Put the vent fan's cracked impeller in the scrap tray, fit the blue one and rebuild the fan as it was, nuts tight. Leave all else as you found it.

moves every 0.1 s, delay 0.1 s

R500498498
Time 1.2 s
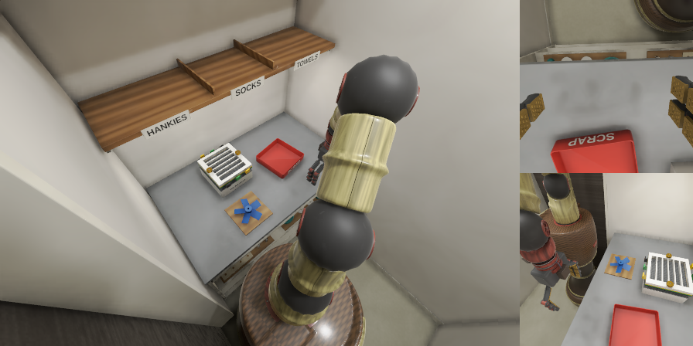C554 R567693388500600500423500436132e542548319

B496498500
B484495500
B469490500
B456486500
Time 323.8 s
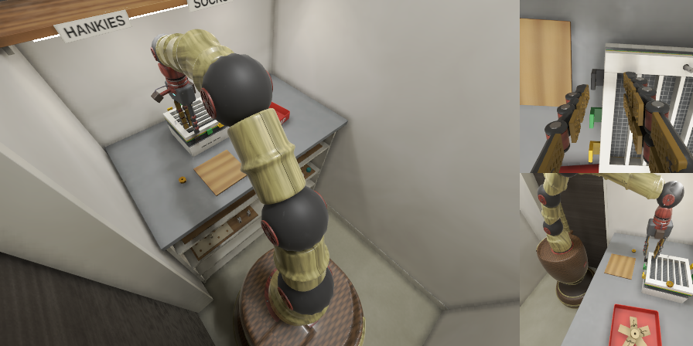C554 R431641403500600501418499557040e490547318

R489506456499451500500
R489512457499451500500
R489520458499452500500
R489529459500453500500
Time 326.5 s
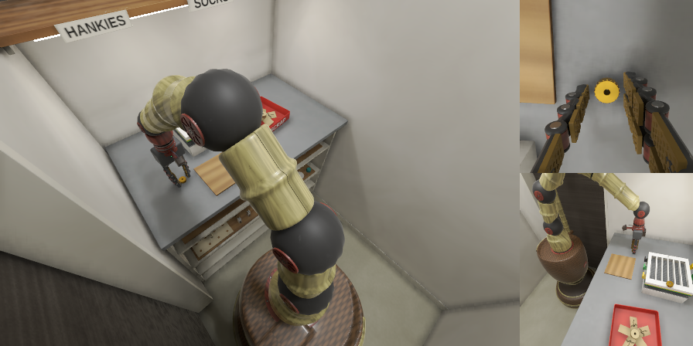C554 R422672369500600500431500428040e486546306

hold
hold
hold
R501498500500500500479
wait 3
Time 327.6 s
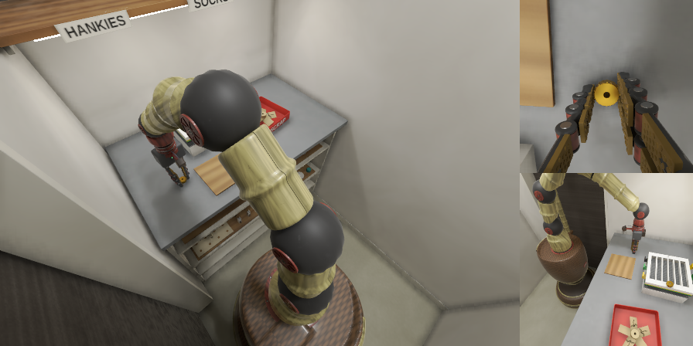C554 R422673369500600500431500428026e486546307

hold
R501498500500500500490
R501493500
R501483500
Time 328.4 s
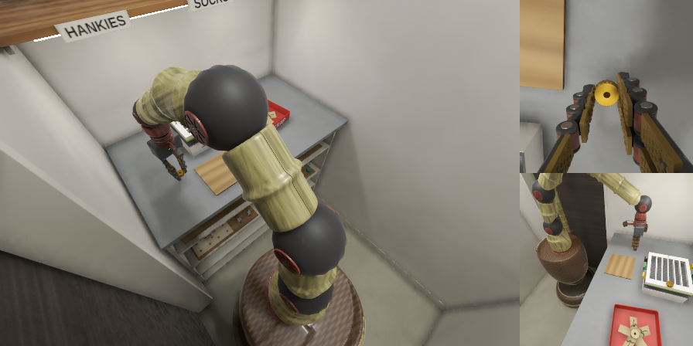C554 R421660372500600500440500420025e488543305

R494458537500464500500
R493459540501461500500
R493464540501460500500
R493473540501460500500
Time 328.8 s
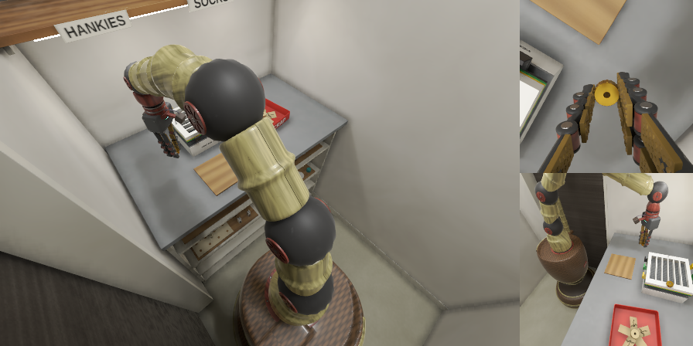C554 R418644387500600500488500401025e486546312

R494482540500459500500
R494488540500459500500
R494492541501459500500
R493494540501459501500
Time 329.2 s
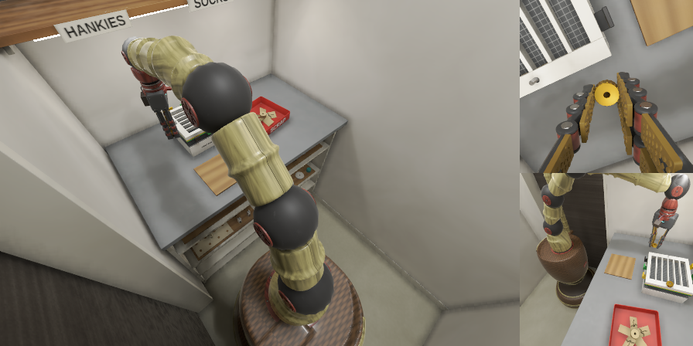C554 R415639404500600499544499410025e481553323

R493496539501460501500
R494497537501462501500
R495498530501469500500
R497499520501478500500
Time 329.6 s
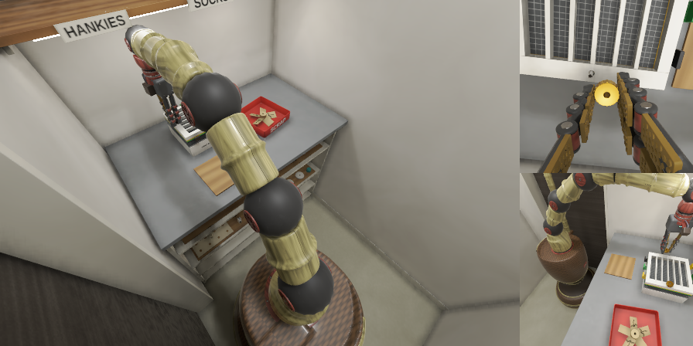C554 R412638418500600499582499443025e476563334

R499500510500487500500
R501499504
hold
R501499499501500501500
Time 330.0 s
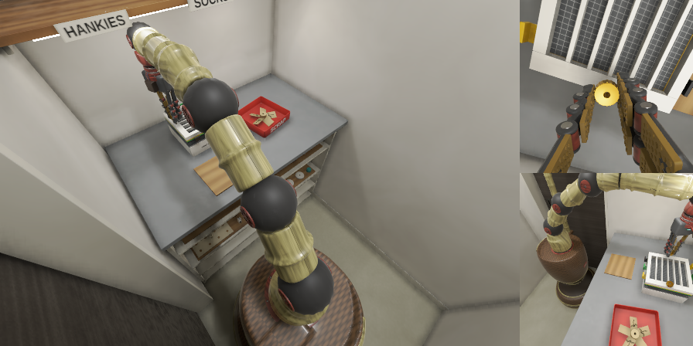C554 R412639421500600499588499453025e475566337

hold
hold
hold
hold
R501499499
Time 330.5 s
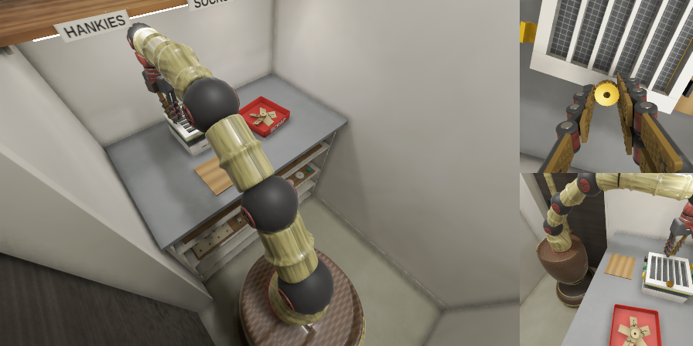C554 R412639421500600500588500453025e475566336

R501500499500500499500
R501502499
R500503499
R501504499
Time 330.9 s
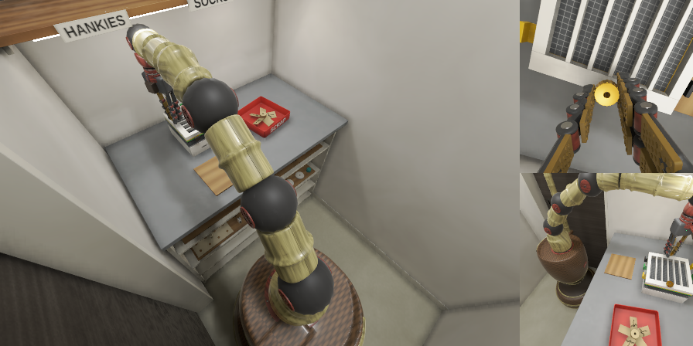C554 R411640421501600500589499453025e474566336

R501503499
R502503499
R502503499
R502503499
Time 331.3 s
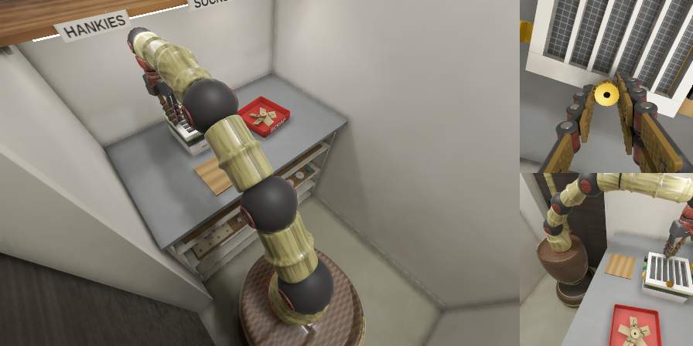C554 R412642421501600500588499453025e474566336

R501502499
R501501499
hold
hold
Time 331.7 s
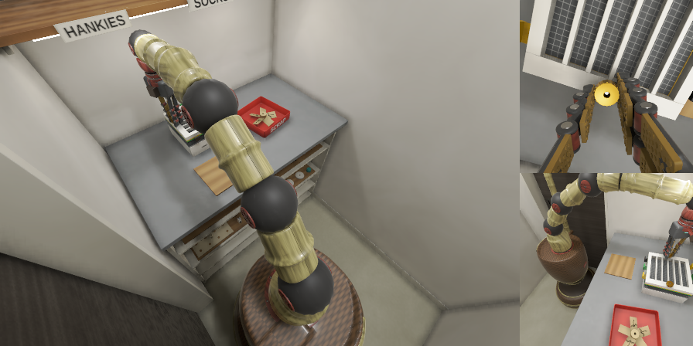C554 R412643421501600500588499453025e474566336

hold
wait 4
R501497499500520501500
R501497499500540501500
R501498499500554501500
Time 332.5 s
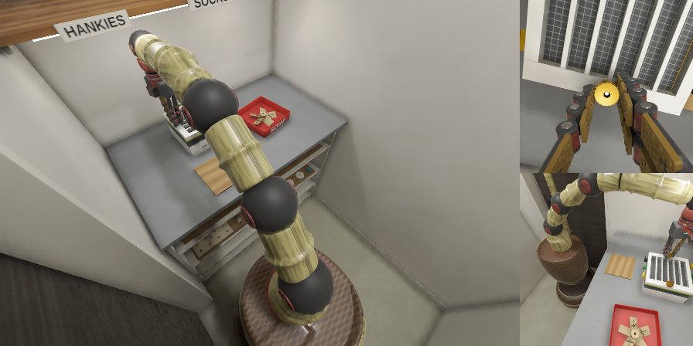C554 R412643421500600500574499432025e475566336

R501498499501557501500
R502498499501559501500
R502498499500559501500
R502498499500560501500
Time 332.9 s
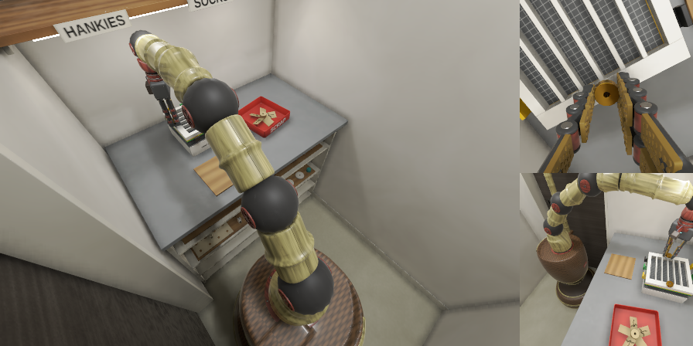C554 R412643421500600500502500400025e475566336

R502498499500560500500
R501498499500560500500
R501498499500560500500
R501498499500560501500
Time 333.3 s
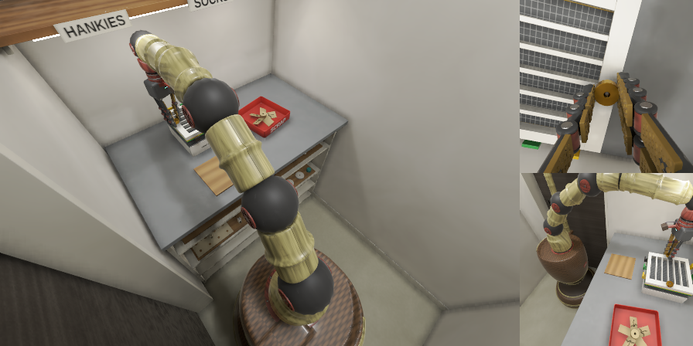C554 R412643421500600500428500431025e475566336

R501498499500560501500
R501498499500559501500
R501498498499559501500
R501498498500560501500
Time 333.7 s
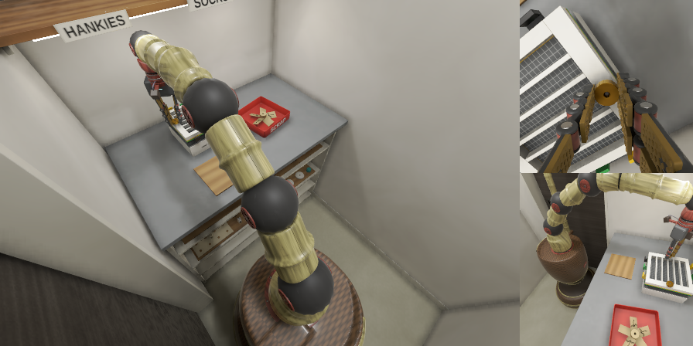C554 R412644421500600500400500506025e475566336

R501498498500560501500
R501498498500560501500
R501498499500560501500
R501498499500560501500
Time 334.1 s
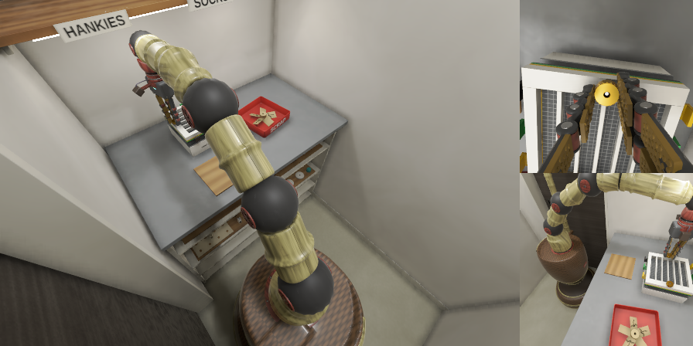C554 R412644421501600500438500578025e475566336

R501498499500560501500
R500498499500560501500
R500498499500559501500
R500498499500556501500
